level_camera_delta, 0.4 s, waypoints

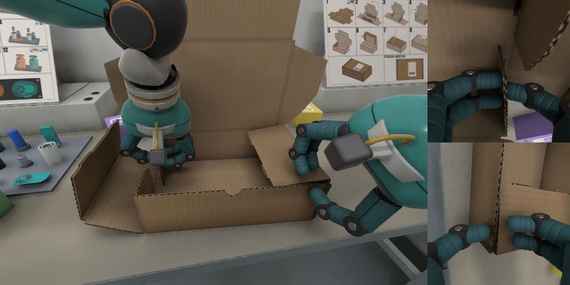R 126 179 176, -26 83 49, -22 -54 81, 19, tips 0 -18 133, 12 16 127, -12 21 130. L -94 213 264, -15 94 30, -98 -9 -19, 0, tips 0 12 129, 12 -5 129, -12 -2 128. Base. Head 0 33. Camera 253, 0 55 84, 100 0 0

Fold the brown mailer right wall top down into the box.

R497508512507493502490t500502496i500493503m500490500 L501508499499501501500t500481487i500515491m500511493 B500500500
